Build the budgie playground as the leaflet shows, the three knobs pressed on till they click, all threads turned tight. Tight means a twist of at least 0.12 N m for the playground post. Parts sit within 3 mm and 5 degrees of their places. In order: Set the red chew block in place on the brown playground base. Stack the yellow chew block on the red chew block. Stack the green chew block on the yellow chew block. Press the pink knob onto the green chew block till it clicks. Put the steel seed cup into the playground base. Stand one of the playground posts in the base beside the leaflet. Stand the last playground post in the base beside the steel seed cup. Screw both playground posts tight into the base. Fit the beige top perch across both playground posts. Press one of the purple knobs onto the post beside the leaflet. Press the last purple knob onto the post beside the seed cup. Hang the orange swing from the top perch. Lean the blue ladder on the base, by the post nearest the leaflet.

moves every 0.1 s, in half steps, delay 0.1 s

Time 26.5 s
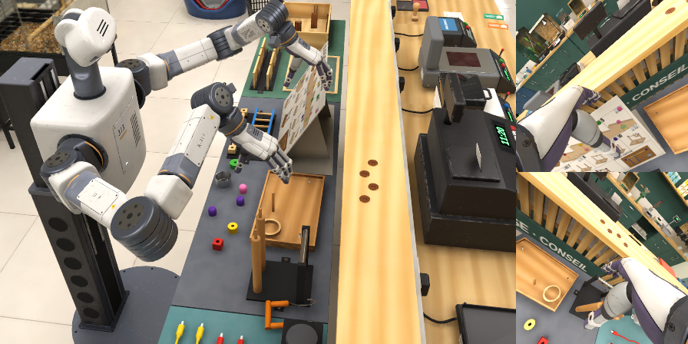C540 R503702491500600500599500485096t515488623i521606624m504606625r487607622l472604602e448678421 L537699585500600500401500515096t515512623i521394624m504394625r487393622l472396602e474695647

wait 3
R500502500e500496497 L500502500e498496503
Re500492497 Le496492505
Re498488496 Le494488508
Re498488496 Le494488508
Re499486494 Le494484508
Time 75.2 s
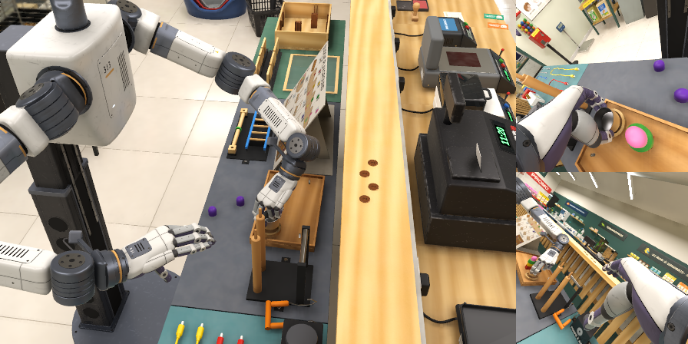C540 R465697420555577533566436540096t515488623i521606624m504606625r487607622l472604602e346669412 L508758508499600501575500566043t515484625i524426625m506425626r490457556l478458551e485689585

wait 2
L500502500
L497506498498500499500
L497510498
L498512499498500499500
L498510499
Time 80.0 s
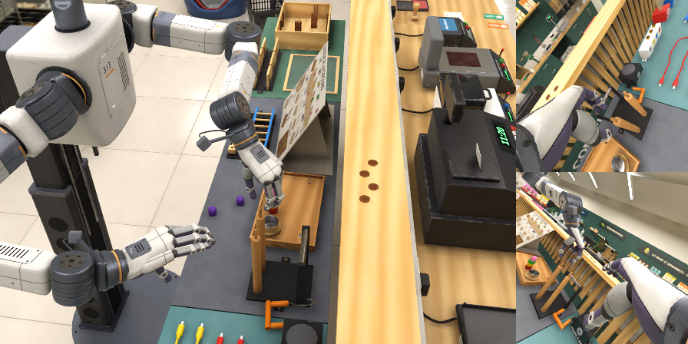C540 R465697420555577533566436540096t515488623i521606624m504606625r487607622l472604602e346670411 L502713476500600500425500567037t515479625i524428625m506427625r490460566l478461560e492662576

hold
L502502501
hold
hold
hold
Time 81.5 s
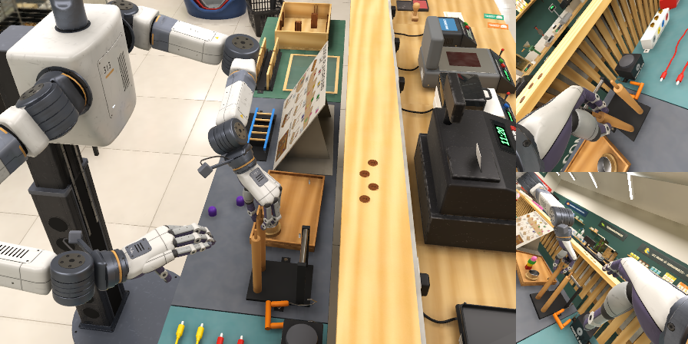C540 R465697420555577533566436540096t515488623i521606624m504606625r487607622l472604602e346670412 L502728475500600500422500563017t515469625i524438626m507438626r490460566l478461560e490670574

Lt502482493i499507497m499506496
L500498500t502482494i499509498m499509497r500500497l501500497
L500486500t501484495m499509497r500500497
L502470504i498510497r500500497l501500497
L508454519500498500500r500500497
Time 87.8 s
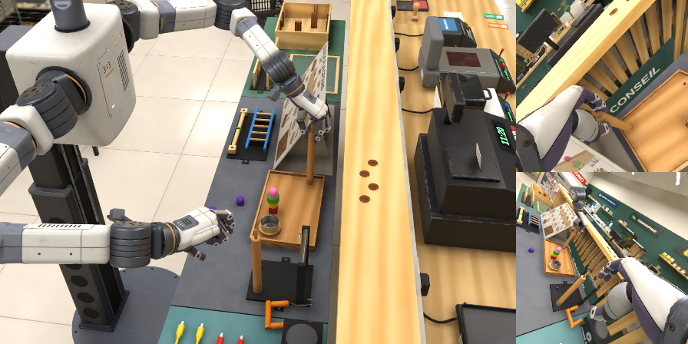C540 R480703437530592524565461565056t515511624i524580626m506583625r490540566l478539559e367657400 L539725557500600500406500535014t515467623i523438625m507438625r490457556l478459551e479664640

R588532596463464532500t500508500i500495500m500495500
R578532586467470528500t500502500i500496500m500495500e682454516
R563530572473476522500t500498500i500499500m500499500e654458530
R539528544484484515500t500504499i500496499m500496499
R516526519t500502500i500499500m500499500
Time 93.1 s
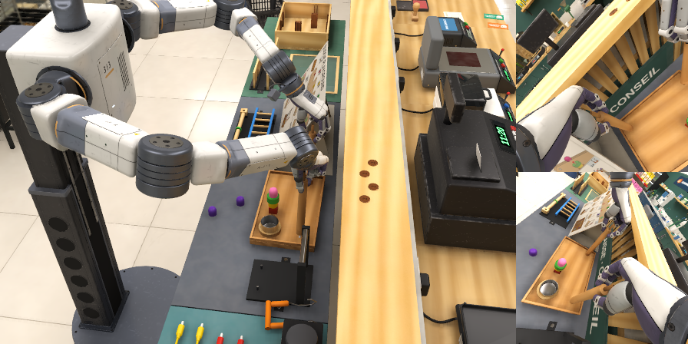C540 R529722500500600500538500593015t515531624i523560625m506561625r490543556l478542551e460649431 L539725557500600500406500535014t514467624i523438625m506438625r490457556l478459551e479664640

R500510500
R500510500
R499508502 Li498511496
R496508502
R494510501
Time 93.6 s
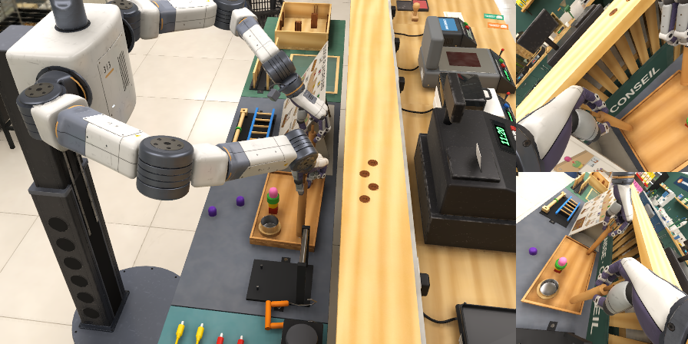C540 R529724501500600500538500593015t515531624i523560625m506561625r490543556l478542551e460650431 L539725557500600500406500535014t514467624i523438625m506438625r490457556l478459551e479664640

R496512499
R497510500
R500500500t501514496m500492497
Rt501516495i499495499
hold
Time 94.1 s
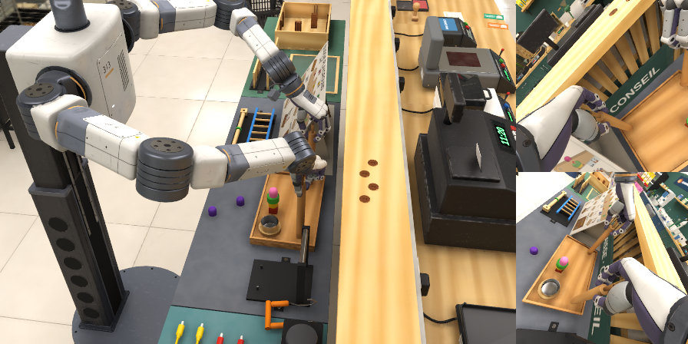C540 R528725501500600500538500593014t515531624i523560625m506561625r490543556l478542551e460651431 L539725557500600500406500535014t514467624i523438625m506438625r490457556l478459551e479664640

Rm499491496
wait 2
R500500500500504500500t501514496m500492497 L500500500500504500500
R502500501500524500500t501515496 L500500500500524500500t503482493i498512495m501508497
R502500501500546500500t501515495 L499500502500546500500t503481493
R500500500498550499500t501517495i499494498m500491496 L500500503500550500500e494482511
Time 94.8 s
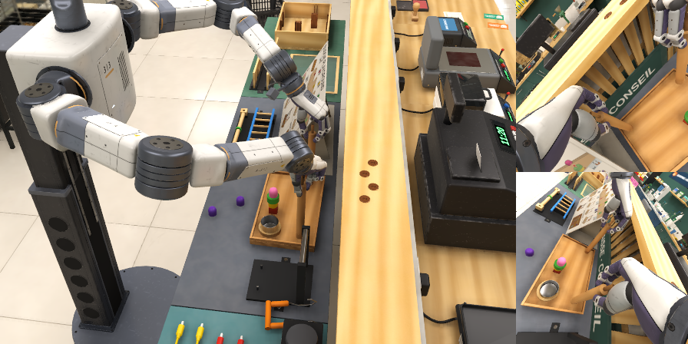C540 R528725501500600500547500588014t515531624i523560625m506560625r490543556l478542551e460650431 L539725557500600500411500545014t514467624i523438625m506438625r490457556l478459551e478664640

R502500501498542499500t501515495i500495498m500492496 L500500500500540500500t503480493
R502502501500534500500e510434533 L500500500500534500500t503479492i498514495m499509496
R502500501500534500500m500492497 L500500500500534500500e500490503
R500500500500534500500t501518494i499495498m500491496e513422557 L500500500499534502500
R500500500500534500500t502522493i498493498m499489495e513436557 L502500501499532502500
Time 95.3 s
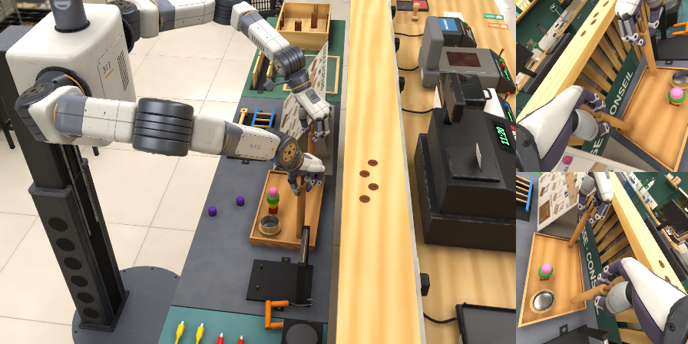C540 R528725501501600499575500567014t515531624i524560624m506561625r490543556l478542551e461632437 L539725557500600500432500573013t515467624i523438625m506438625r490457556l478459551e477661642

R500500500500534503500t502517495i499495499m499491496 L500500500500534500500
R499502502500544503500t502516495e501510496 L500500500500544500500
R500502500500556500500t502515495 L502500501500556500500
R503500500500564497500 L500498500498562499500e508538479
R502500501500574497500t503518494i498493498m500489496 L502498501498572499500e512556464
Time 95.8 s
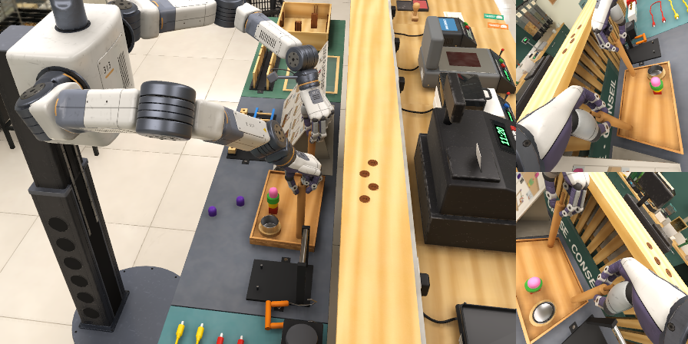C540 R528725501500600499594500534014t514532624i524560625m506561625r490543556l478542551e462627441 L539725557499600500464500593013t515467624i523438625m506438625r490457556l478459551e479662640

R503500502500592500500t503520493i498492497m500489495e521544518 L502500501500590500500e525554436
R503500502500608500500t503519493 L502500501500606500500
R503500500500616500500i498493497 L503500500501616498500t501479492
R500500500498610499500t502512497i499496499m500494498 L503500500498612499500t501487496i499509497m500505498
R500500500498590499500t500502500i500499500m500499500e527538555 L500500500500590500500t500498500i500501500m500501500
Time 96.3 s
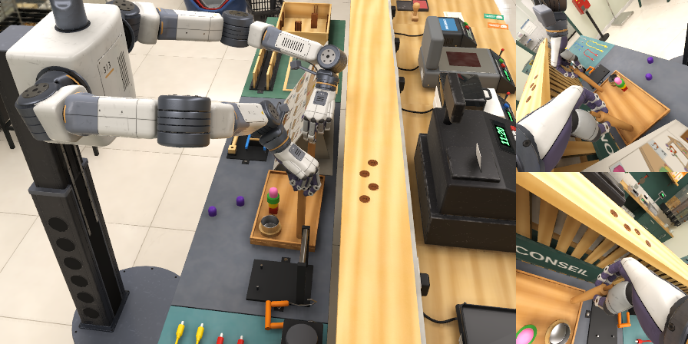C540 R529725501500600500587500451013t514531624i524560625m506560625r490543556l478542551e468637448 L540725557499600500547501588013t515467624i523438625m506438625r490457556l478459551e486672623

R499500502500556500500t500499500i500502500m500502500 L500500500501556498500t500502500i500498500m500498500
R497500500502502501500t500497500i500504500m500504500 L501500498504502498500t500503500i500496500m500496500
R497500500500454503500t501496500i500505500m500504500 L500500500503454500500e483504557
R498500499500416503500m500503500 L498500503501416498500
R497500500502396501500t501499500i500503500m500503500r500499502l500499501 L498500503500396500500i500501500
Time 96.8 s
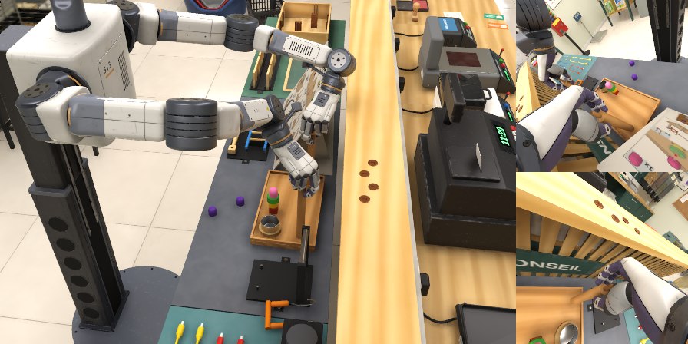C540 R529725501500600499581500442022t514527624i524564625m506565625r490543556l478542551e471641452 L540725557500600500556500583021t515470624i523434625m505434625r490457556l478459551e489671613

R496500499502390501500r500498504l501498503e457486421 L499500502500388500500t500502500e451502609
R498500496502392501500r500496505l501498505 L498498499500390500500i500500501m500499500r500503503l500501501
R500500497500406500500i500501500r500499506e469482454 L498498499498406499500t500503500i500499500r500502506l501502505
R500502497502416501500r500500504 L498500499498416499500m501499500
R502500501502426501500t500504500i500496500m500495500r500500505l500500504e491466498 L500500500498426499500t500496500i501505500m501504500r500500508l501501507
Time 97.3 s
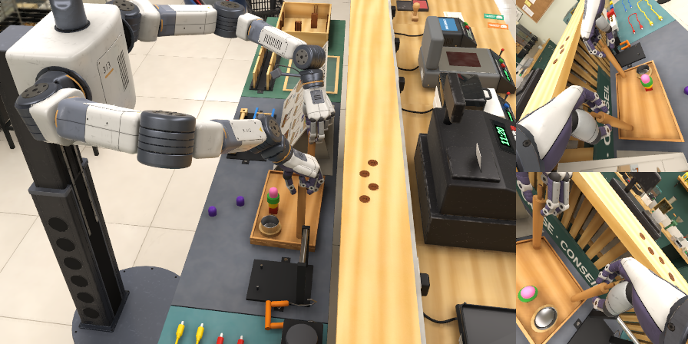C540 R528726500499600499596501527025t515527624i524567625m506567625r490540562l479539556e462638436 L540725557500600501471499596024t515473624i523434625m505433625r490460560l478460554e479670637

R503498500503440500500 L500500500498438499500i501503500r500500505
R504496501501450498500t500504500m500495499 L500498500498448499500i500504500e490510510
R501500498501454498500t500499500i500501500m500499499e492548471 L498500499499452502500m500501500e490530503
R501500498500452500500t501506498i499498499m500497498r500500499l501500499e487582460 L498500499499454502500t501489496i499506498m500504498r500500498l500500499e492536497
R500502497502448501500t501512496i499496498m500495498r500500497l501500497e486598465 L501502498500450500500t502482494i499509497m499508497r500500497l500500497e494540491
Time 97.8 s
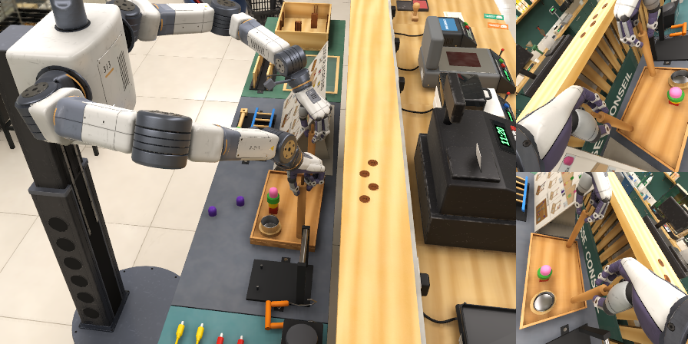C540 R528725501500600499572500569019t515529624i524564625m506563625r490540566l478539559e460637434 L539725557500600499428500569017t515469624i524437625m506436625r490460566l479461559e475671642

R500500497502444501500t501510497i499496499 L501500498500446500500t502482494m499508496l501500497
R500500500501468498500t500511497i499495499m500494498r500500497l501500497 L500500500500470500500i498508498m499508497r500500497
R500500500498514499500t500513496i499494498m500492497r500500497l500500498 L502500501500514500500t504481493i498509497m500509496r500500497l501499498
R499500502498546499500t500515496i499493498r500500497l500500498 L502500501500546500500m500508497l500500498
R499500502500556500500t500516495i499493498m500491497r500500497l500500498 L502500501500556500500t503482494r500500497l500500498
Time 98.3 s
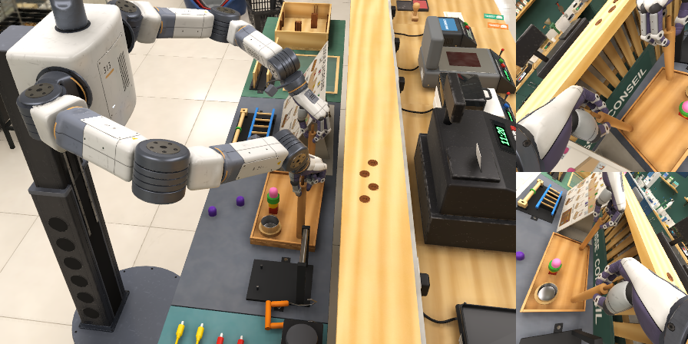C540 R528725500500600499559501581014t516532623i523562624m506562625r490540562l479539555e458650429 L539725557500600500417500556014t515467623i524439625m506438624r490460561l479460555e475676641

R499500502500556500500r500500497l500501498e504460511 L502500501500556500500t501483494m500507497l500500498
R500502500500554500500l500501498e500498500 L501500498500554500500
R499502502500562500500t502514495r500501498l500501498e497538490 L500500500501562498500t501485496i499508498m500506498r500499497l500499498
R500502500500576500500e500566493 L500500500501576498500t501486496
R500500500500590500500t503516495m499490496r500501499l500501499 L503500500500588500500i499507498m500505498
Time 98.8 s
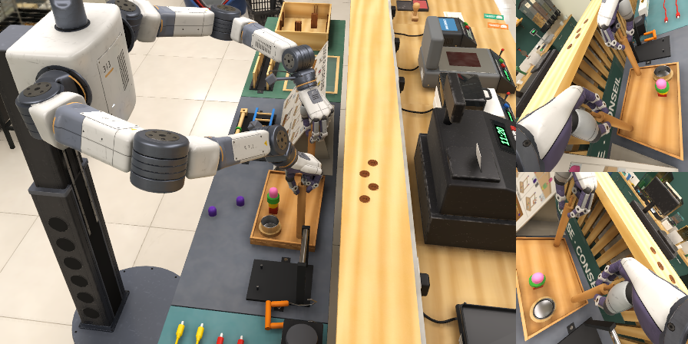C540 R528725501499600499594501535014t514533623i524561624m506562625r490540558l478541552e459649429 L540725557500600500463500593014t516467624i524438625m506438625r490459557l478460552e476674639

R500500500500600500500 L503500500500600500500t500488496r500499499l500499499
R502500501498608499500i499493498r499501499l500501499 L503502500500608500500t500489496i498506498m500504498
R502500501498612499500 L501502498500612500500t500490497r500498499
R502500501498612499500t501511497i499495499m500493497r500501499e545522583 L501500498500610500500t500493498i499504499m500503499
R500500500500596500500t500504499i499498499m500498499r501500500 L501500498500594500500t500497500i500502500m500501500r500501500
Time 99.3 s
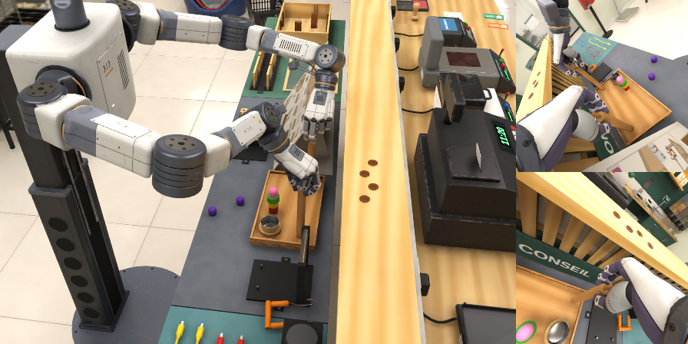C540 R528725501500600500589500455014t515533623i524561625m505562625r490541557l478542551e465656439 L540725557500600500543500591014t516468624i523438625m506438624r490458556l478459551e484675623

R500500500499568502500t500499500i500501500m500501500l500500501 L500500500500568500500t500501500i501499500m500499500
R500500500499516502500t501497500i500504500m500503500r500499501e508498519 L500500500503518500500t500503500i500497500m500497500
R500500500499466502500m500503500 L500500500503468500500t499503500i500496500m500496500
R498500499499424502500 L498502503503424500500i500497500m500497500e470518590
R496500499499402502500 L498500503501400498500t500502500i500498500r500500502l500501501
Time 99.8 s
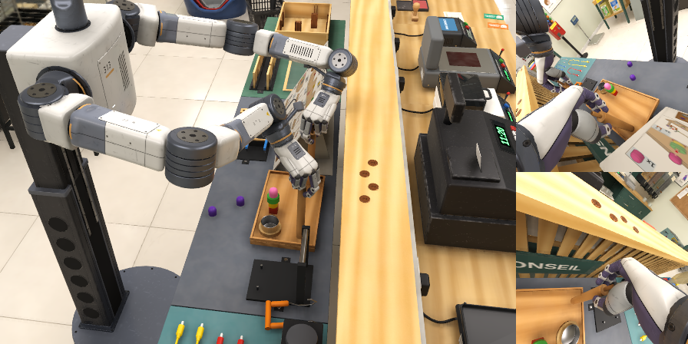C540 R529725501500600500579500438021t515529624i524565625m505565625r490541557l478542552e469657448 L540725557500600500560500580021t516471624i524435626m506435625r490459556l478459551e489673611

R496500499502390501500e454484418 L498500503500390500500t500502500m500499500r500500504
R497500498502390501500t500499500m500501500r500500502l500499501 L497498500498390499500r500501503l501502505
R500500497502398501500i500501500m500502500r500498503e462480444 L498500499498396499500t499501500m500499501r500501506l501501504e459492579
R501500498502410501500t500498500m501502500r500500505l501498503e477468468 L500498497498408499500e479490542
R501500498503416500500t500503501i500497501m501495500r500500507l501498507e488460483 L498500499497418500500t499495500i500505500m500504500r500500505l500500505e486496525
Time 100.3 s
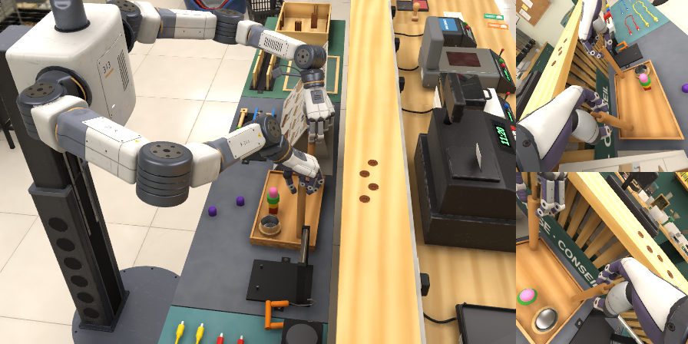C540 R528726501499600499597501523023t515528624i524566625m506567625r491539560l478541553e460653430 L540725557500600501473499596025t515473624i524433625m506433625r490460562l479461555e478676636

R501500498503426500500i500497501m501495500 L498502499497428500500m500505500e480514523
R503498500503434500500i500496500m500495500 L499502502498434499500i500505500m500505500e483532510
R503498500500438500500t500502499i500499499m500499499 L500498500500438500500t501496499i499503499m500502499e485548494
R501498498500438500500t500506498i500498499m500498499r500501498l500500499e496544495 L500500500500436500500t502488497i498506498m500505498r500500498l501500498
R500500500502440501500t501511497i499496499m500496498r500500497l501500497 L500500500500440500500t503482494i498509497m500507496r500500497
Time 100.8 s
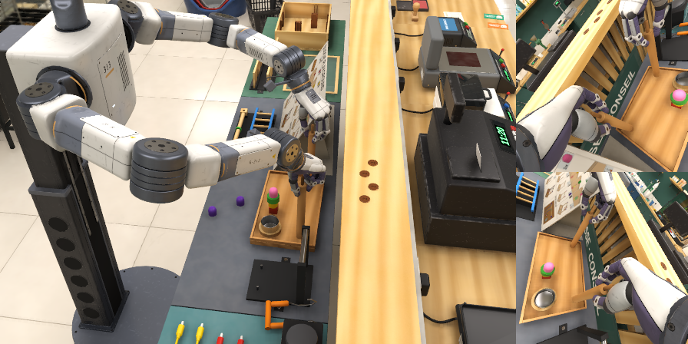C540 R529725500500600499562501578017t515531624i524563625m506563625r490540566l479539559e458652428 L539725557500600500420500559016t514468624i524438625m506437625r490460565l479461559e473683640

R500500500503472500500t501511497i499495499 L500500500500472500500t502484495l501500497
R502500501501518498500i499494498m499495498r500500497l501501497 L503500500500518500500m500508497r500500497l501500497
R499500502498550499500i499495498r500500497 L502498501500552500500t502486496m500507498r500500497
R499500502497562500500t500511497i499494498m500494498l500500498e500458500 L500498503500562500500t502487496i499507498m500506498l500500498
R499500502500564500500r499500497l500500498e498490496 L502500501500564500500t501488496r500500497l500500498
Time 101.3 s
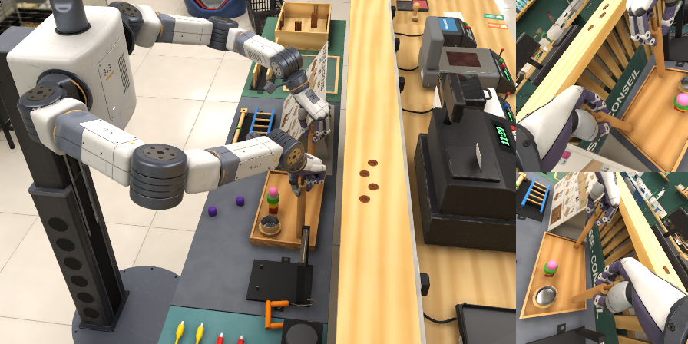C540 R528726500500600499568501573015t515532624i523562625m506563625r491540561l479540555e457652428 L539725557500600500425500566014t515467624i524438625m506438625r491460561l479461555e473683640

R499500502501566498500l500500498e496526495 L503500500500566500500t501489497i499507498m500505498l500500498e501488498
R499500502501578498500e497566500 L500500500500578500500t500490497i499506498r500499497l500499498
R500500500500590500500t502511497r500501498l500501498e508568516 L500500500500588500500t500491497m500504498l500499498
R502500501500602500500t503512496m499493497r500501498 L503500500500600500500
R502500501498608499500t503513496i499493498m499492497l500501498 L503500500498608499500m500504499r499499499l500499499
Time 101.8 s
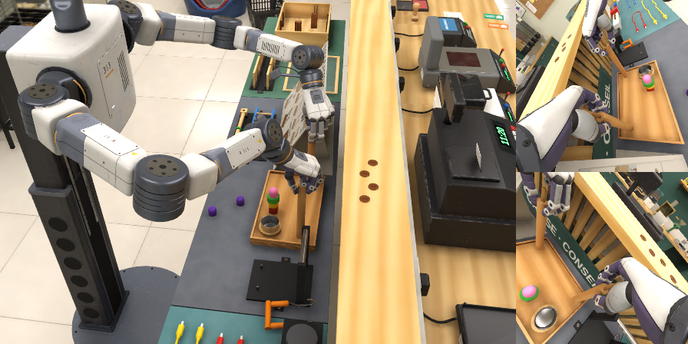C540 R528726501499600500599501514015t514532624i524562625m507563625r490541558l479540553e457660428 L540725557499600501483499598015t515468624i524438625m506438625r491459557l479460552e476681636

R502498501498610499500r500501499e547518575 L500500500498612499500t500490497l500499499
R502498501498610499500t502511497i499495499m500494498 L501500498500610500500
R502498501497598500500t501505499i499498499m500498499 L501500498500596500500t500496499i500502499m500502499e544462398
R500498500499576502500t500499500i500501500m500501500r500499500l500500501 L501500498500576500500t500501500i500499500m500499499r501501500l500501501
R497498500499546502500t500497500i500503500m500503500 L500498500501546498500t500503500i500497500m500497500
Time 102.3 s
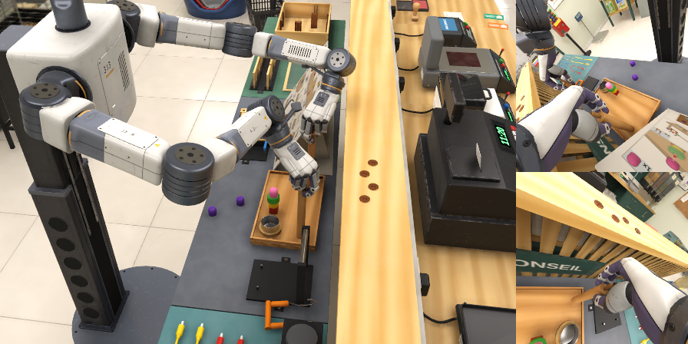C540 R529725501500600500569500427016t514531624i524562625m506563625r490541557l478541551e468667448 L540725557499600499570501571016t516469624i524437625m506438625r490459557l478459551e489674609

R497500500499520502500t501497500i500504500m500504500 L498498499503520500500t500504500i500496500m500496500
L499500502i500497500m500497500
Rt500498500i500501500r500500502l500499501 Lt500501500
Rt500498500i500501500r500500504l500500503 Lt500501500i500499500m500499500r500501502l500500502
Rr500499504l501499505 Lt499501500r499500505
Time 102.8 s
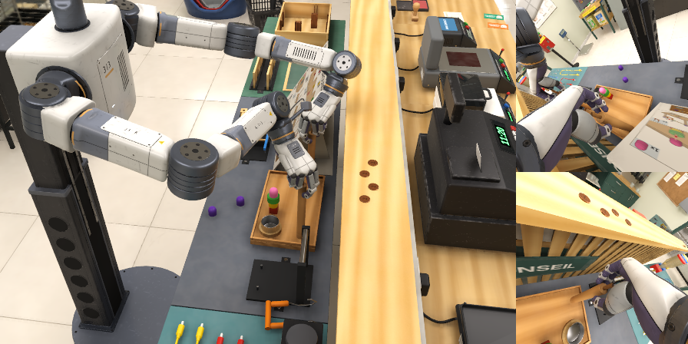C540 R528725501500600500562500422023t515528624i524566625m506567625r490540558l478541553e469667450 L540725557499600500576501565023t516472624i524434625m506434625r491460557l478460552e490673605

R500500500500498500500i500501500r500500506l501500503 Li499499500r499500505l501501505
R500500500500480500500r500500504 L500502500501480498500r500501504l500500503
R498500499501456498500r500501503l500500502 L499502502501456498500m500499500r500500502l500500503
R500500497501428498500r500500502e473478435 L499502504501426498500r500500502l500500502
R498500499500404500500 L498500503500404500500r500500502
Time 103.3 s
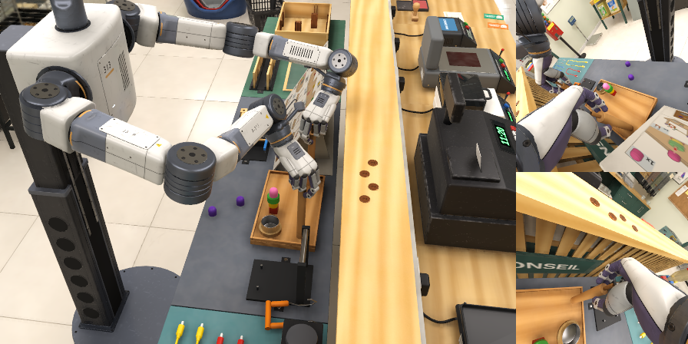C540 R528726501500600500577500436025t515527624i524567625m506567625r490540565l478540557e468667447 L540725557500600501562499579025t515473624i523433625m506433625r490461563l478460557e489675610

R498498499500392500500 L499500502498392499500r500500502e450520610
R498500499500388500500l500499501 L497500500498388499500l501500501
R501498498502394501500e460476440 L498500499498394499500r500499501
R501500498502404501500e473466460 L498500499497404498500r500499501
R501500498502412501500t500505500i500497500m500495500l501500501e485460476 L500500497497412498500t500496500i500505500m500504500l500501501e470512537
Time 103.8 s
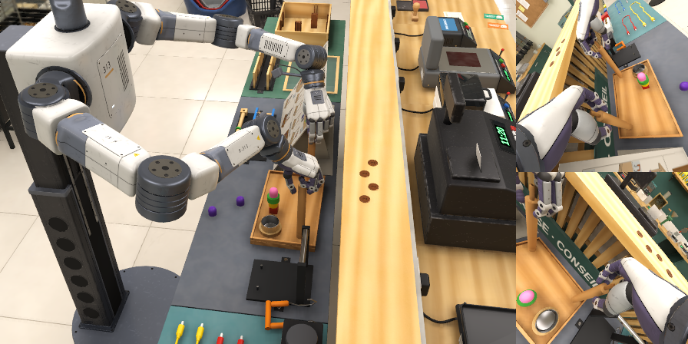C540 R528725501499600499598501522025t515527624i524567625m506567625r490540566l478539559e458661429 L540726558500600502475498597025t515473624i523433625m506433625r490460565l479460559e478679635

R501500498503422500500 L498500499497422500500e474536515
R504498498503430500500i500497500 L498500499497430500500i500505500m500504500e478554496
R502500497501432498500t500502500i500497501m500501500 L500500500500432500500t500497500i500501500m500504500e482558484
R501498498501434498500t501504499i500499500m500497499 L500500500500434500500t500496499i500503499m500502499l500500499
R500498500500444500500t501513496i499495498m500493497r500501498l500500498 L502500501500444500500t501486495i499508497m500506497r500500497l501500498
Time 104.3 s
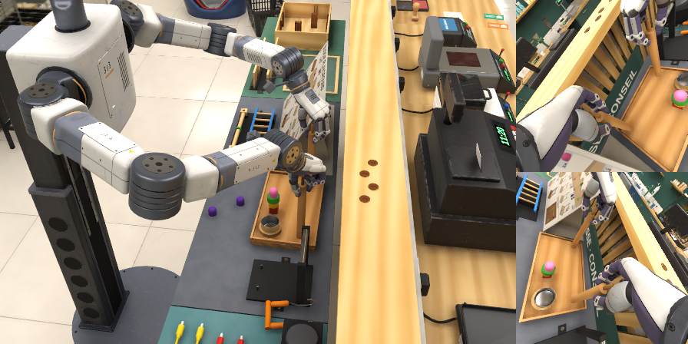C540 R529725500500600500564500577018t515531624i524564626m506564625r490540566l479539560e456657426 L539725557500600500421500561017t515469624i524437626m506437625r490460566l479461560e471688638

R499500502500486500500t502520493i498491497m500489496r500500497 L502500501500486500500t502482494i498510497m500508496l501500497
R500500503500532500500t501514495i499493497m500493497l501500497e500474497 L502500501500532500500t502488496i499507498m500506498r500500497
R499500502500558500500t500510497i499495499m500496499r500500497e494468491 L500498503501560498500t502487496i499508498m500506498r500500497l501500497e500486510
R498500503500566500500m500496498r500500497l501500497e494494491 L502500501501568498500t502485495i499509497m500506498e508478509
R498500503500570500500e492534494 L500500500500570500500t501483494i498511497m500507497r500500497l500500497e518466506
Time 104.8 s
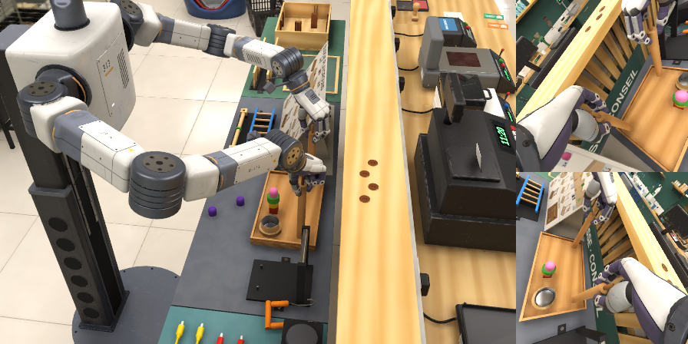C540 R529726500500600500571500570015t515533624i523563625m506562625r490540562l479539557e456656427 L539726557501600501428500570014t516467623i524438625m506438624r491460562l480461556e470688637

R499500502500580500500t502512496i499495498m500494497r500500497l500500498e498550506 L502500501500578503500t501482494m499508497r500500497
R500500500500590500500t503513496l500500498 L502500501502588501500t501483494i498510497l500500498
R502500501498598499500i499494498m500493498r500501497l500500498 L500500500500598500500m500507498r499499497l500499498
R502498501498608499500t503514496l500501498 L502500501500606500500t500485495i498509497m500506498
R502498501498612499500t503515495i499493498m500492497r499501498e546520572 L502500501500612500500t500486496m500505498
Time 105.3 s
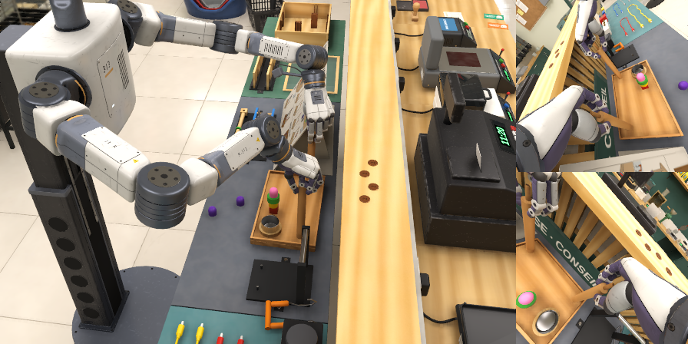C540 R528726500499600500600501492014t514533624i523563625m506562625r491541558l479540553e459666432 L540726558500600501505499600014t516467623i524438625m506438625r490459557l479460552e479683629

R502498501498612499500l500501499 L500500500500612500500t500487496i498508497r500499499l500499499
R502498501498602499500t501508498i500497499m500496499 L500500500500602500500t500494498i499504499m500503499
R502498501500584500500t499500500i500501500m500501500r501500501l500499501e533514572 L500500500502584501500t501500500i501500500m501500500r500500501l500500501
R500498500t500498500i500503500m500503500 L500500500502542501500t500502500i501498500m500498500r500501501l500501501
R498498499499492502500t501497500i500504500m500504500 L500500500500490500500t500503500i500496500m500496500
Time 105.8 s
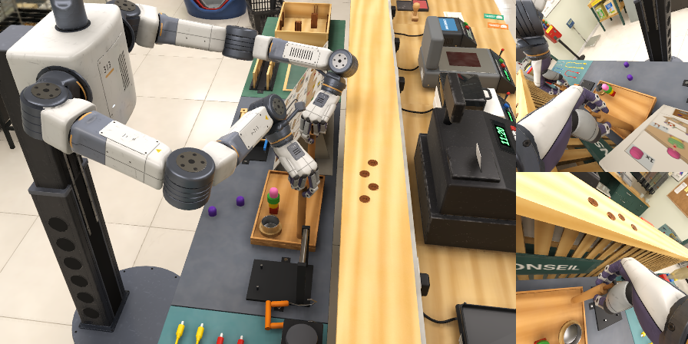C540 R529725501501600501568500427017t513531624i524563625m506563625r490541557l479540552e467670447 L540725557500600500572500570016t516469624i524437626m506438625r490459557l478460552e488677609

R498500499497444500500 L499500502501442498500e479518569
R497500500497412500500i499500500 L498500503501410498500
R497500500499394502500i500499500 L498500503500394500500t500501500i500498500m500498500r500500502l501500502
R497500498500388503500t500499500m500501500r499499502l500500502e455480424 L499500502498388499500t499502500i500499500r500500504
R498500496502392501500t500498500i501501500r499499504l500500503 L498498499498392499500r500501504l501501505
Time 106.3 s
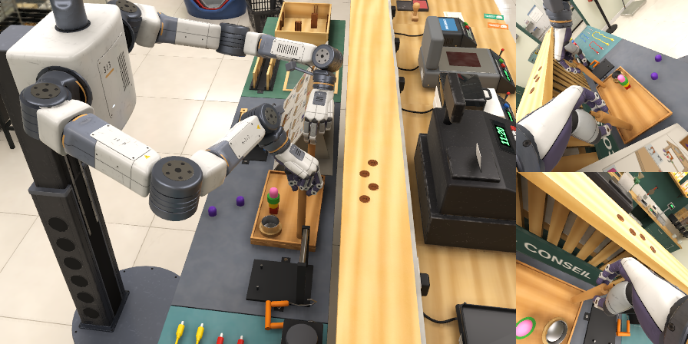C540 R528726501499600499599501490022t514529624i523566625m506567625r491541558l478539553e460667433 L540726558500600502508498600023t516472624i524433626m506433625r490460560l479460554e480682628

R500500497503400500500e467472450 L498498499497400498500t499502501r500502503
R501500498502408501500t501504501i500497501m500495500r500500506l501500505e481460468 L498500499497410498500t500497501i500506500m501504501r500500505l500500504
R501500498500416500500t501504501i500497501e494458485 L498500499498416499500e470530520
R503498500501424498500t501504500i500496500m500495500 L500500497497424500500t500495500m500504500e472556494
R501500498503430500500i500499499m500499499l500500501 L501500498498428499500t500497499i499502499m500501499e475568476
